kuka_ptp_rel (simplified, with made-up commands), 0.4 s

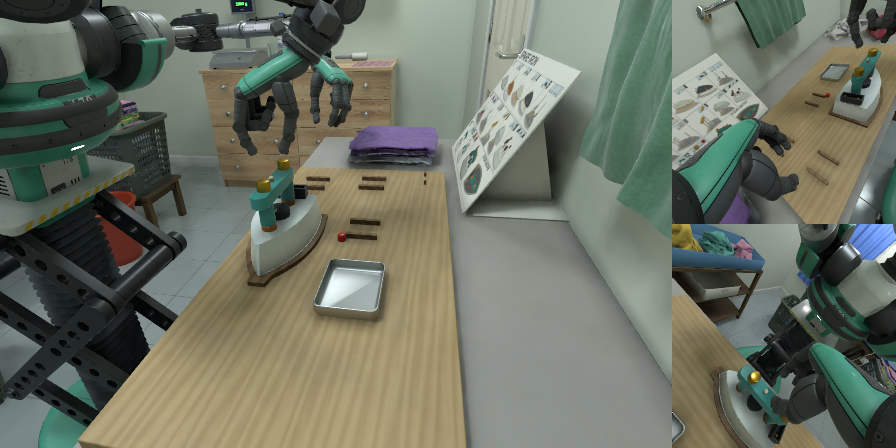R joints 119 3 -114 64 -37 111 40, 442 -8 193, -4 -1 -100, -96 -28 4, 18, tips 15 24 124, 15 70 125, 7 44 74, -10 40 66, -22 40 59. L joints 129 92 -119 113 110 -56 -9, 451 311 156, -13 -23 -96, -87 49 0, 36, tips 15 -21 125, 24 -73 126, 7 -72 126, -10 -40 66, -21 -39 59. Torso joints 219. Base. Camera 669 -533 364, -21 85 -48, 98 21 -4

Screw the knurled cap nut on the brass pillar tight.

R: PTP_REL {A1 -0.47, A2 -13.37, A3 -4.28, A4 -9.55, A5 -3.55, A6 3.18, A7 -17.43}
R: GRIP(17.9)
L: PTP_REL {A1 0.09, A2 -0.16, A3 0.08, A4 0.09, A5 -0.11, A6 -0.06, A7 0.31}
L: GRIP(36.4)
